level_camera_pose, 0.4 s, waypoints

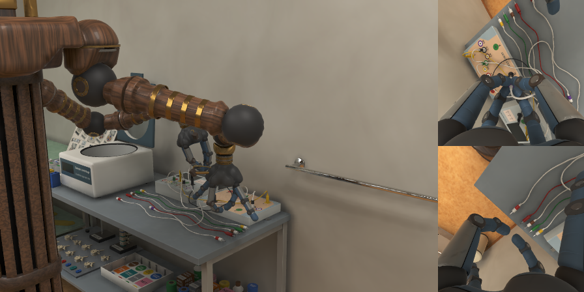R 9 631 1583, -2 100 1, 68 1 73, 12, tips 0 -16 163, 145 0 158, 0 16 163, -144 0 160. L -71 547 1856, 34 94 -8, -49 10 -87, 5, tips 0 12 177, 12 0 177, 0 -13 178, -13 0 178. Base. Camera 755, 0 24 97, 100 1 0
R502658646498600501568501573012t500500500i500500500m500500500r500500500 L482637714534594492451510413005t500500500i500500500m500500500r500500500 B500500500

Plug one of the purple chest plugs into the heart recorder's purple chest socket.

R501675646500600500568501573012t500501500i502500498m500499500r497500497 L470639743511599499489501401000t499466473i454500456m500547455r549500455
